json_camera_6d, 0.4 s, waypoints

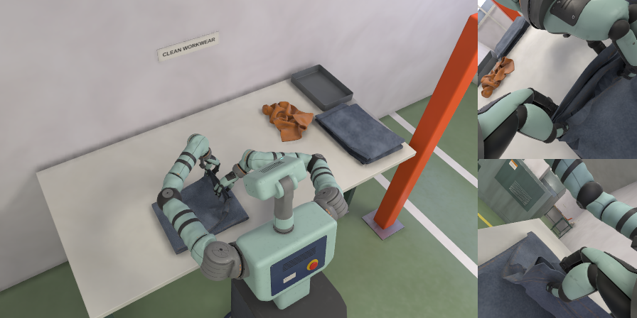R -73 149 1799, -30 73 62, -84 10 -53, 5, tips 13 33 103, 18 50 105, 4 51 105. L -130 65 1871, -30 73 61, -84 10 -53, 5, tips 15 -34 103, 18 -52 105, 3 -52 104. Base. Camera 1554, 3 -66 -75
{"right": {"position": [-0.073, 0.149, 1.799], "rotation": [0.448, 0.678, -0.583, -0.842, 0.102, -0.529], "gripper": 0.005, "thumb": [0.013, 0.033, 0.103], "index": [0.018, 0.050, 0.105], "middle": [0.004, 0.051, 0.105]}, "left": {"position": [-0.130, 0.065, 1.871], "rotation": [0.454, 0.674, -0.583, -0.840, 0.104, -0.533], "gripper": 0.005, "thumb": [0.015, -0.034, 0.103], "index": [0.018, -0.052, 0.105], "middle": [0.003, -0.052, 0.104]}, "base": [0.000, 0.000, 0.000]}

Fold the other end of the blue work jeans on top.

{"right": {"position": [-0.059, 0.166, 1.826], "rotation": [0.449, 0.678, -0.583, -0.810, 0.033, -0.585], "gripper": 0.000, "thumb": [0.014, 0.046, 0.098], "index": [0.017, 0.040, 0.101], "middle": [0.004, 0.046, 0.103]}, "left": {"position": [-0.116, 0.081, 1.898], "rotation": [0.453, 0.677, -0.580, -0.806, 0.034, -0.590], "gripper": 0.000, "thumb": [0.015, -0.046, 0.098], "index": [0.017, -0.043, 0.101], "middle": [0.003, -0.050, 0.103]}, "base": [0.000, -0.001, 0.000]}
